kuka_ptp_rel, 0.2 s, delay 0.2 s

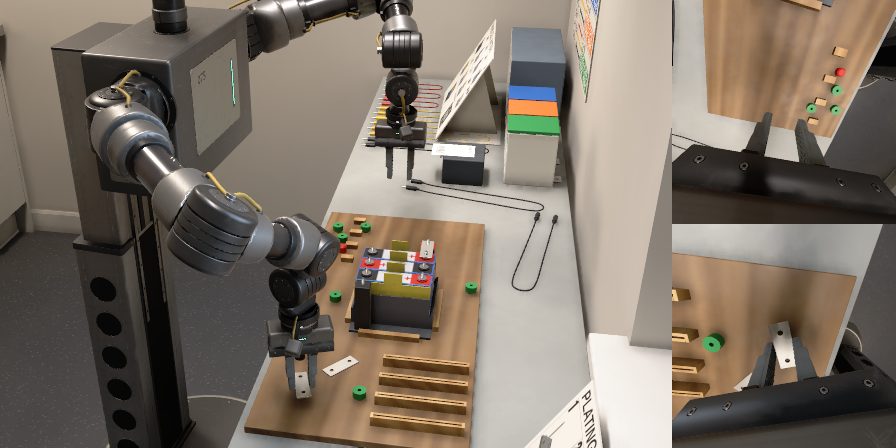R joints 88 46 -122 119 -61 -17 43, 400 -319 50, 1 0 -100, -90 -43 -1, 24. L joints 107 42 -117 123 -70 1 -95, 439 283 185, 0 0 -100, -99 -11 0, 33. Torso joints 773. Base. Camera 798 -1446 1009, -25 84 -48, 96 28 -1

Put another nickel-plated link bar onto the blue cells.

R: PTP_REL {A1 3.68, A2 -6.87, A3 1.99, A4 1.18, A5 -1.86, A6 4.23, A7 11.87}
R: GRIP(0.3)
L: PTP_REL {A1 0.11, A2 -0.12, A3 -0.31, A4 0.03, A5 0.25, A6 -0.06, A7 0.08}
